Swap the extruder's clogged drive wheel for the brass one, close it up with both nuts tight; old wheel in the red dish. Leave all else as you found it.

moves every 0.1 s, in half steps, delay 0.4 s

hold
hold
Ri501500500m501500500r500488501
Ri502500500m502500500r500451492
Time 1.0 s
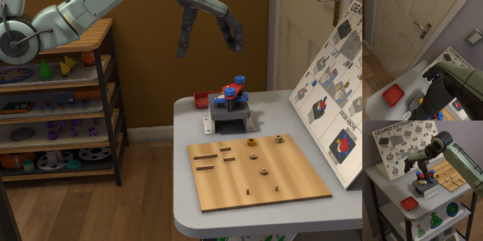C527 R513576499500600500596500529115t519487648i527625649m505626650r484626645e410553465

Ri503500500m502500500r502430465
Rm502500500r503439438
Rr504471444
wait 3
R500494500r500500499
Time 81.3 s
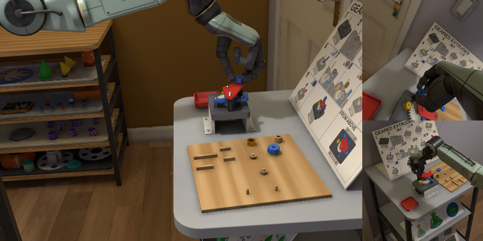C527 R531590486500600500600500500014t520539648i532571649m506572649r487550569e417538466

R503500499502442501500
R503500499500442500500
R503500499500436500500
R503500499501430503500
R503500499501428503500
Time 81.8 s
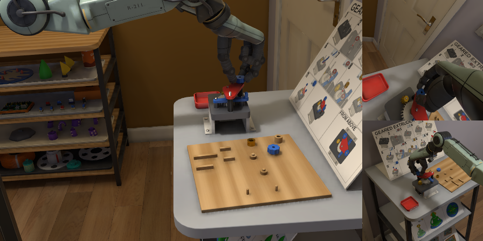C527 R531590485500600500587500549014t520539648i532571649m506572649r486551567e421537465

R503500499499422502500
R503500499499414502500
R502500501501410503500
R502500501501408503500t501532487r500501500
R502500501499418502500t500516495i498492497m501493497
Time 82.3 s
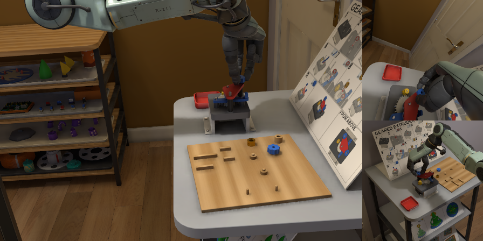C527 R531590485500600500541500591014t521539648i532571649m506572649r486551567e438534462

R502500501499436502500t501500500i500500501m500499500r500499500
R502498501499460502500t500499500i500501500m500501500r500499500
hold
R498500499499520502500t499500500i500500499m500501500
R498500499500560500500t499499500i500501500m500501500
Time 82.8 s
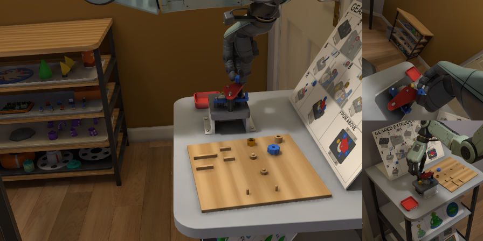C527 R532590485501600500461500592014t520539648i532572650m507572649r486552567e463523462

R498500499500582500500t499495500i500505500m500505500r500500501
R498500499500590500500t499492500i499509500m500508500r500499506
R497500501501590498500t499494500i498509499m501508500r501497508
R497500501501586498500t499497500i499504500m501504500r501497508
R499500502500582500500r500499506
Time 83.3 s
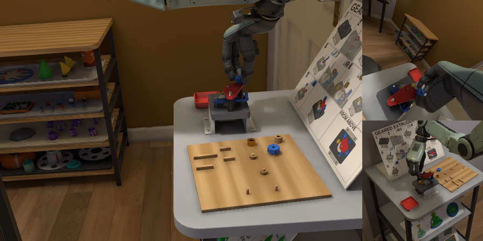C527 R532590485500600500465500594019t521536648i533574650m507574649r486551567e462524462

R499502502500578500500r500501504
R498502499499570497500r500501503
R498500499499564497500
R499500502499560497500
R499500502499558497500
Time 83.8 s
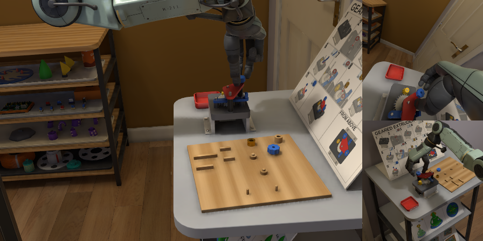C527 R532590485499600500546501589035t519529648i531583650m508582649r487547577e437534462

R499500502500554500500
R500502500500552500500
R500500500498552499500
R499500502498552499500
R501500503498552499500
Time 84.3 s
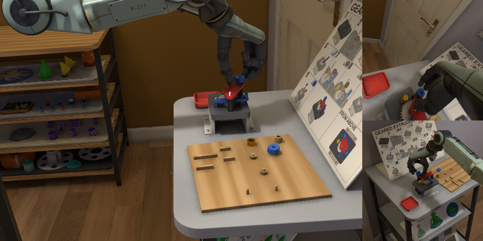C527 R531590485500600500589500546034t519529648i531583650m508582649r487548579e421538465

R499500502498550499500
R500500500500550500500
R502500501500554500500
R502500501500558500500
R500502500499560502500
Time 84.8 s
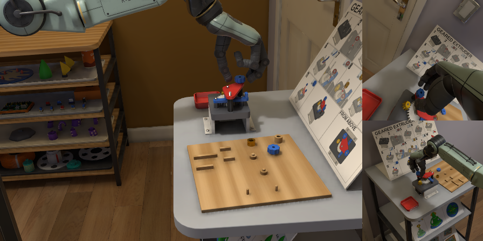C527 R531590485500600500600500497034t519529648i531583650m508582649r487548579e417538466

R499500502499562502500
R501500503499570502500
R502500501499576502500
R502500501499578502500t500502500i500497500m501498500
R502502501499582502500t500504500i500495500m501496500
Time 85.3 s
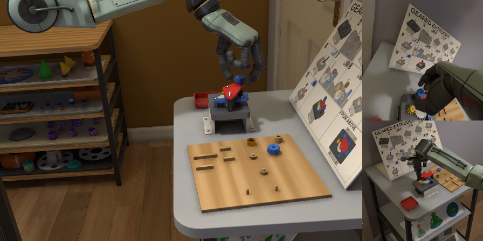C527 R531590485500600501587500451034t519529648i531583650m508582649r487548579e422537469

R502500501499582502500
R500498500500554504500t500503500i499495500m500496500
R498498499500520504500t500503500i500495500m500496500
Ri500495500m500496500
Rt500503500i500495500m500496500
